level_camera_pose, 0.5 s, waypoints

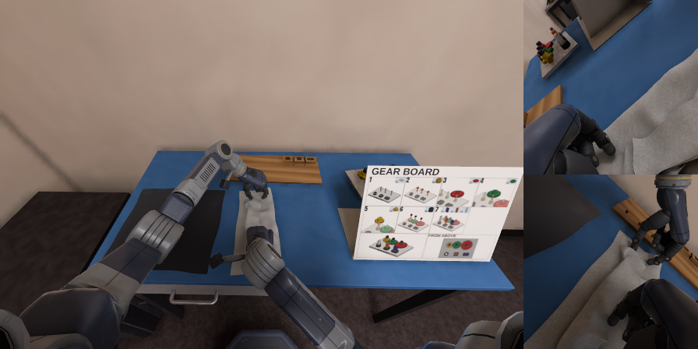R -23 617 266, -1 100 2, -8 -2 100, 27, tips 15 18 124, 15 76 125, 6 44 74, -10 40 66, -21 39 60. L -18 617 478, 3 100 0, -100 3 2, 19, tips 15 -23 125, 15 -71 125, 6 -43 74, -10 -40 66, -22 -39 60. Base. Head 0 46. Camera 1477, 0 72 70, 100 0 0
R494654317499600502492498600027t500500500i500500500m500500500r500500500l500500500 L495654370503600500400503502019t500500500i500500500m500500500r500500500l500500500 B500500500 E500500

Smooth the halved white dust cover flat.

R494655316499600502492498600018t500506500i500495500r500499500 L495655370503600500400503502010t500494500i500505500
